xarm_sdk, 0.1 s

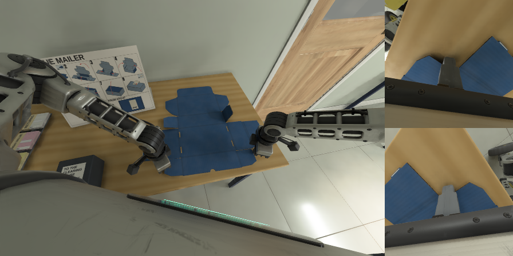R 390 -209 13, 4 -11 -99, -100 8 -5, 0. L 249 173 17, -2 6 -100, 71 71 3, 0. Base. Head 12 56. Camera 109 15 535, 55 11 -83, 21 -98 0
right.set_servo_cartesian([390.3, -209.4, 13.4, -177.1, -6.4, -95.1])
right.set_gripper_position(0)
left.set_servo_cartesian([248.7, 173.1, 17.4, 178.5, -3.0, 135.2])
left.set_gripper_position(0)
base.move(0.0, 0.0, 0.0)
head.move(11.9, 56.1)

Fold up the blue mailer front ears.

right.set_servo_cartesian([388.8, -204.8, 12.4, -177.4, -5.5, -94.9])
left.set_servo_cartesian([251.7, 167.9, 28.3, 182.2, 4.8, 135.3])
base.move(0.0, -0.1, 0.0)
